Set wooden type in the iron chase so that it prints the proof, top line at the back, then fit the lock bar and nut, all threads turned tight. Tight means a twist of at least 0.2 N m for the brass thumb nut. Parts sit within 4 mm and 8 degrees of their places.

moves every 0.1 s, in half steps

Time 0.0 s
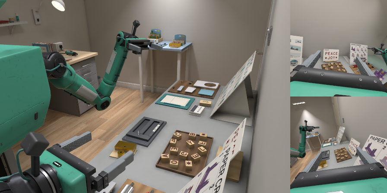C524 R478565345559507580580501440110e375616278 L503547492557507418419489442110e430626536

R497498500 L497498500
R497494500 L497494500
R499480499e501484501 L497480500e500482500
R499464499e500466503 L497464500e499466499
R496452499e501454501 L496452499e500454500
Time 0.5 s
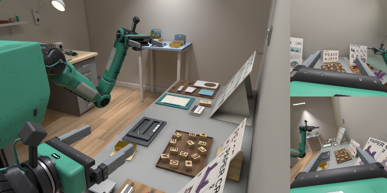C524 R478559345560507580580501440110e375612278 L503542492557507418419489442110e430622536

R496446499e506452497 L496446499e506450505
R497446500e507454498 L499446499e507450507
R499456499e503458500 L499456499e501458501
R497460500e501460501 L497458500e500460500
R497460500e501462501 L497458500e500460500
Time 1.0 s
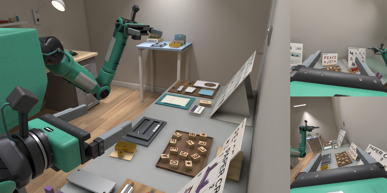C524 R478547345559507580580501440110e375600277 L503529492557507418419489442110e431610537

R497462500e500462503 L497460500e500462497
R499472499e493466505 L497470500e494470492
R499486499
hold
R497498500
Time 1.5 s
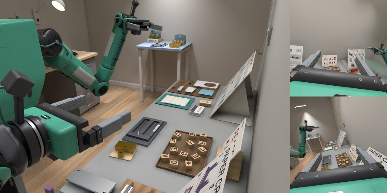C524 R478543345559507580580501440110e374594278 L503525492557507418419489442110e430604536

L499496499
hold
hold
B499505498
B497513494
B495523489
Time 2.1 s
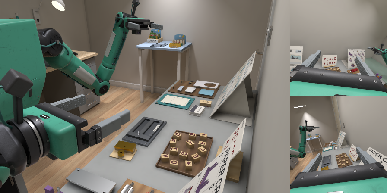C524 R478542346560507580580501440110e374594280 L504524492557507418419489443110e431603538

B493532484
B491540480
B489548477
B488554474
B488560471
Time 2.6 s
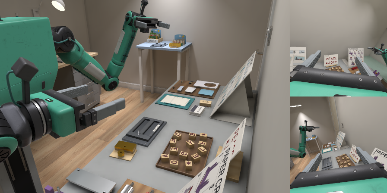C524 R475542360566507575575501434110e366594302 L513525505550507414414489449110e444603555

B487564469
B486567468
B486568467
B486568467
B486567468
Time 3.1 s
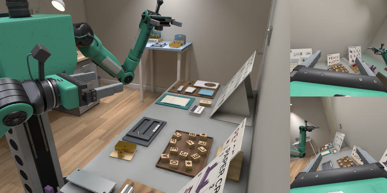C524 R474542383575507566566501425110e359594338 L528525522539507408409489460110e466603579

B486564469
B487560471
B488554474
B490548477
B491541480
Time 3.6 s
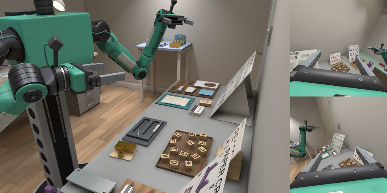C524 R475542403581507558558501419110e355594370 L543525535530507405405489470110e487603599

B493533484
B495523488
B497514493
hold
hold
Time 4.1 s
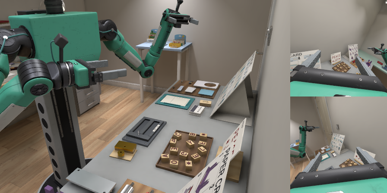C524 R476542410583507555555501417110e355594381 L549525539526507404404489473110e495603605

hold
hold
hold
L498514485503502500460
L499534462504504501460
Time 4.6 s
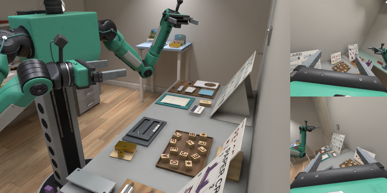C524 R475542410583507555555501417110e355594381 L549526538526508404404489474097e495604605

L501554439507508501460
L503568425513510501462
L506580416518514500500
L505584411521518500500
L504586409524522500500e523492486
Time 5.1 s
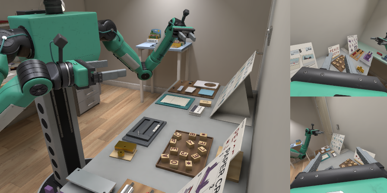C524 R475542409583507555555501417110e355594381 L550545517514521403402491484038e494606602

L504586409525522499500
L507586409528524499500
L505586411530526497500
L505586411531526496500e556476459
L505586411529528494500e555482442
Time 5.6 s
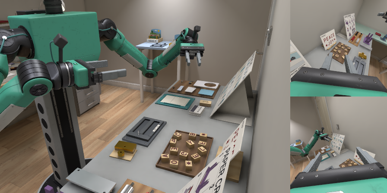C524 R475542409583507555555501417110e355594381 L552569492493545411400495505038e505601595

L507586409529528491500e553482432
L505586411529526491500e548486422
L505586411526524492500
L507584412525524490500
R497498500 L507584412523522489500
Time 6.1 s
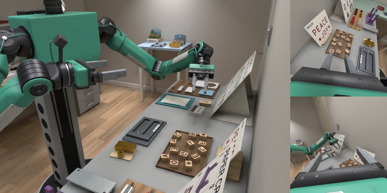C524 R475542409583507555555501417110e355594381 L554593468477566428404498529038e516598575

L507582412519520491500
L507576418515516492500
L506566427512512492500e504500418
L504550445508506494500
L502534462504504496500
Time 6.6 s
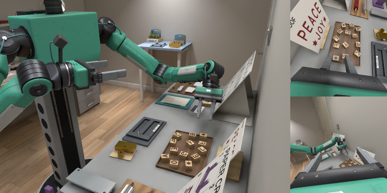C524 R475542409583507555555501417110e355594381 L555612447473576442409499542038e519597553

L502516483
hold
L500498503
hold
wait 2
L499496501
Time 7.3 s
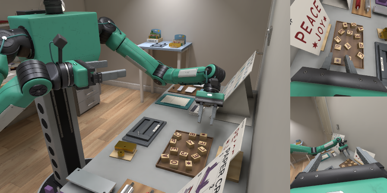C524 R475542409583507555555501417110e355594381 L555615445473577442409500542038e519597551

hold
hold
hold
L499520504500498500500
L499542504500496500500
L499550504500494500500
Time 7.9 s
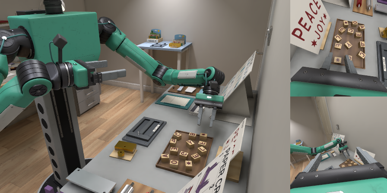C524 R475542409583507555555501417110e355594381 L555619445474577442409500541038e518598552

L499544504500494500500
L499538504
L499532501
L499522501
L499514501
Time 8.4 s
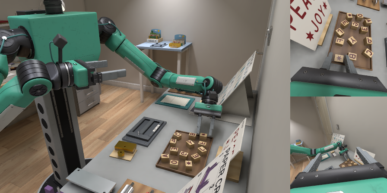C524 R475542409583507555555501417110e355594381 L555629445475577441408500539038e516601553

L499504501
hold
L499498501500500500462
L499498501
hold
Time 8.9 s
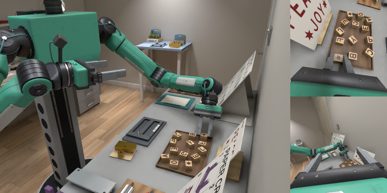C524 R475542409583507555555501417110e355594381 L555630445475577441408500539027e515601553

hold
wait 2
L499472501
L493446505e508492497
L464436522500502500500e501500520
L431444540e490510547
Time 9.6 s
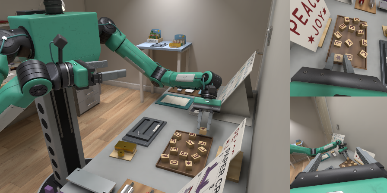C524 R475542409583507555555501417110e355594381 L552621447475577442408500539027e516601555

L405464557500504500500e477518571
L389486567500506500500e467524581
L382498568499506501500e461524586
L382500568500506503500e459520584
L382500568501508501500e459512581
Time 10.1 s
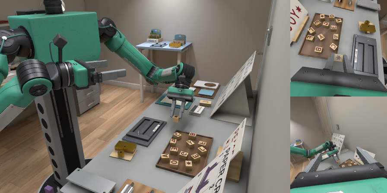C524 R475542409583507555555501417110e355594381 L525617464474577442409500542027e508606578

L383502570500508500500e455508580
L390506565
L401514559500504503500
L424516545
L449514530
